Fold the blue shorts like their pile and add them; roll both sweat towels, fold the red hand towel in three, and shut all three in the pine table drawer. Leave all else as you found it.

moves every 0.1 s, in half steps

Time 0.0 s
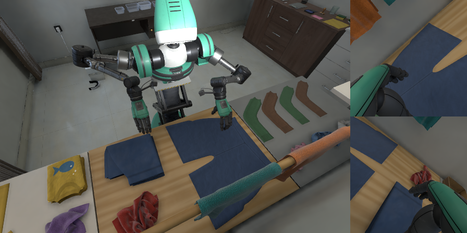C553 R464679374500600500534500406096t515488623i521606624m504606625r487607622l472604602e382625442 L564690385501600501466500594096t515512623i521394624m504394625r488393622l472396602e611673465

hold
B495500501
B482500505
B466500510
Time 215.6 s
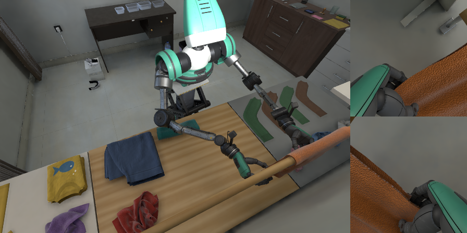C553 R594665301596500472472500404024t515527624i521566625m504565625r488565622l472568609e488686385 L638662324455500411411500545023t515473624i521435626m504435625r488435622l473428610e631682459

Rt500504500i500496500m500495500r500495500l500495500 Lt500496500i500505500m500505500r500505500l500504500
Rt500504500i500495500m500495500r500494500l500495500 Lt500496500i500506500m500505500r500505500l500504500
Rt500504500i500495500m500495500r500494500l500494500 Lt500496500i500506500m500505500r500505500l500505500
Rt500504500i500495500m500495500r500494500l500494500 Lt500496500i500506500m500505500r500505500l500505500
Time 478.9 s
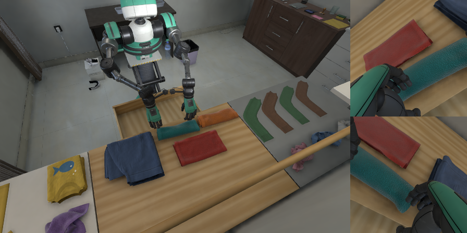C553 R476710398499596529534528410050t515514624i521579625m504579625r487580621l473582610e404659462 L520711412482596522466473590046t515484625i521423625m504423625r487423621l473420609e515657508

B531504500
B530504500
B527504500
B523503500
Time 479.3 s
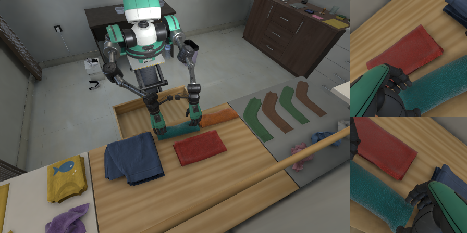C553 R483710387499596529534528410050t515514624i521579625m504579625r487580621l473582610e410659451 L526711400482596522466473590046t515484625i521423625m504423625r487423621l473420609e522657497

B519502500
B516502500
B511502500
B506501500
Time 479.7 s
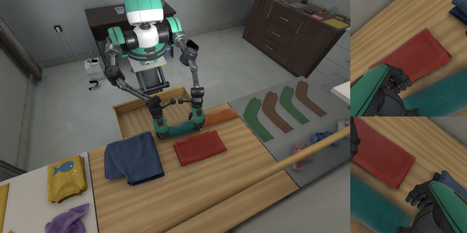C553 R486710381499596530534528410050t515514624i521579625m504579625r487580621l473582610e414659445 L530711394482596522466473590046t515484625i521423625m504423625r487423621l473420609e525657491

hold
hold
hold
hold
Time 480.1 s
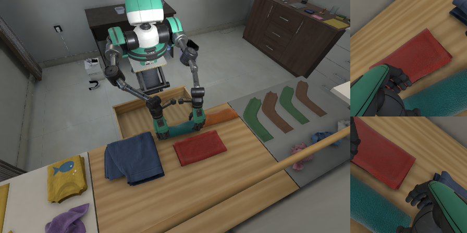C553 R486710381499596529534528410050t515514624i521579625m504579625r487580621l473582610e414659445 L530710394482596522466473590046t515484625i521423625m504423625r487423621l473420609e526657490

hold
R501524504500502500500t500499500i500501500m500501500r500501500l500501500 L500524503500502500500t500503500i500497501m500497501r500497500l500497500
R502548509497504500500 L499548506499504498500
R503560510497504500500 L500562507497504500500m500498500r500497500
